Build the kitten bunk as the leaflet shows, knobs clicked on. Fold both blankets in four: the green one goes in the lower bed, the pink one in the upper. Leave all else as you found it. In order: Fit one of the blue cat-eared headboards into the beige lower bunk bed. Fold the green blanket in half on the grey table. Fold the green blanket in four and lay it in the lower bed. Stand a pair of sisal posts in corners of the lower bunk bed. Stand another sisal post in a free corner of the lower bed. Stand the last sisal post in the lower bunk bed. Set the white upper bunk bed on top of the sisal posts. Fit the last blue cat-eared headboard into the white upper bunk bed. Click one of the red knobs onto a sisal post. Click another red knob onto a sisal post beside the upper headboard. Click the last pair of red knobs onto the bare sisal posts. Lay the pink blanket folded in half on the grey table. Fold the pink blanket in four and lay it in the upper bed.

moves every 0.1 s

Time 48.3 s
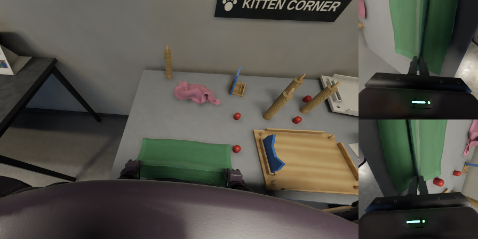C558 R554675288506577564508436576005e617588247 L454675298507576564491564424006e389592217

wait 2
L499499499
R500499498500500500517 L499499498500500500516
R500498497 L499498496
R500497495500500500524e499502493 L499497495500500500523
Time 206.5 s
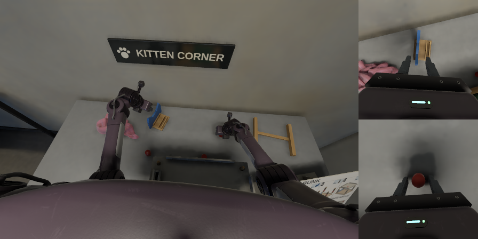C558 R570717355502597526599500490054e570613265 L455670374517591537591500459040e444620265

hold
hold
R500499499500500500460
R500499499500500500460
R500498499500500500460
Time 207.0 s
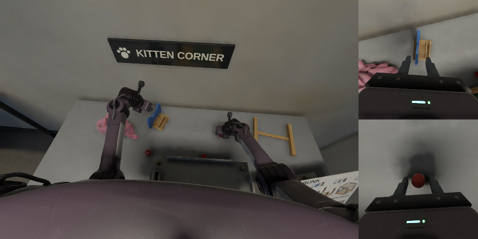C558 R570717355502597526599500490054e570613266 L455670374517591537591500459040e444620265

hold
hold
R500499498500500500460
R500499498500500500467
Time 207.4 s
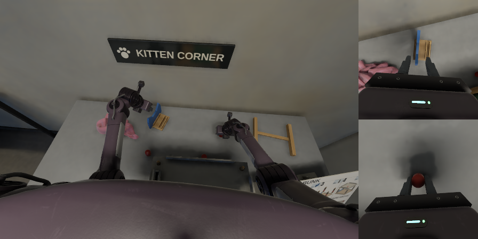C558 R570717355502597526599500490031e570613265 L456670374517591537591500459040e444620265

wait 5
R500499499
Re493500503
R499499499e489502501
Re488502500
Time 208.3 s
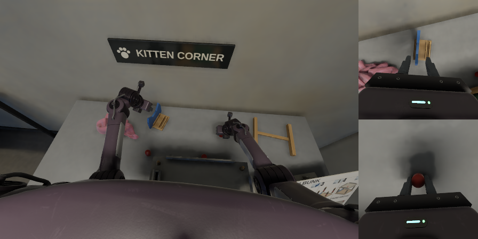C558 R570717355502597525599500490031e568614265 L455670374517591537591500459040e444620265

R499498499
R499495498e495502498
R500489498
R500483497
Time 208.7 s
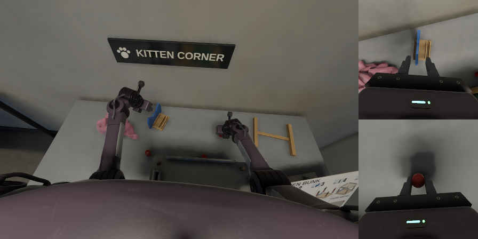C558 R569715354502597525599500490031e566616262 L455670374517591537591500459040e444620265

R501477496
R500472495
R499468495
R498466494500501500500
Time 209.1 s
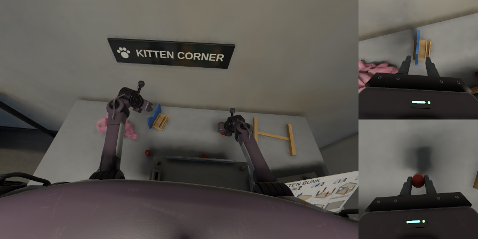C558 R569703353502597526599500490031e566619254 L455670374517591537591500459040e444620265

R498466493
R497466492
R496466490
R497466489
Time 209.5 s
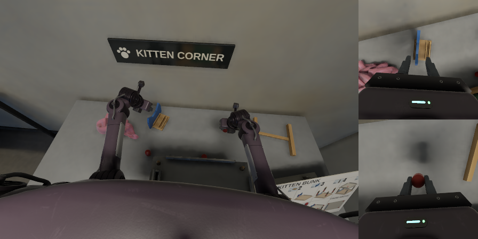C558 R568688350502597526599500489031e565621246 L456670375517591537591500459040e444620265

R497467488
R496468487
R495468487
R495469485
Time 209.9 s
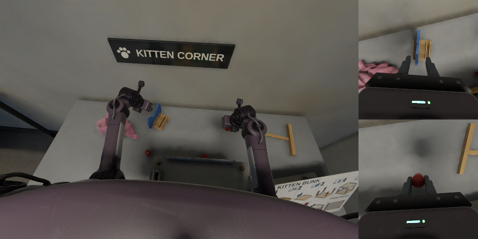C558 R566673344502597526599500489031e561623240 L456670375517591537591500459040e444620265

R495471482500500499500
R494473480
R493476478
R493478476
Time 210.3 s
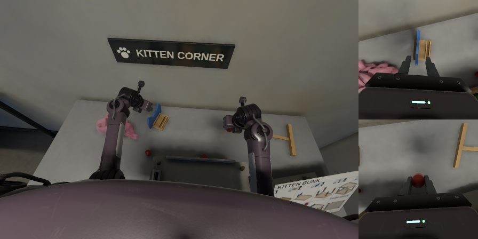C558 R563661336503597526599500489031e556623234 L456670375517591537591500459040e444620265

R492479474
R491480473
R491482473
R492484474
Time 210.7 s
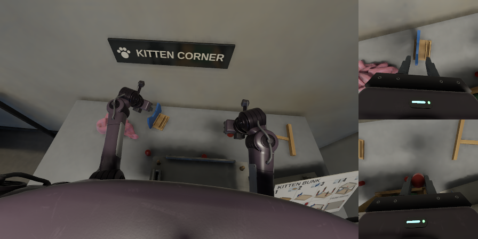C558 R560652325503597526599500489031e551623224 L456670375517591537591500459040e444620265

R493486477
R494488481
R496490485
R497493490
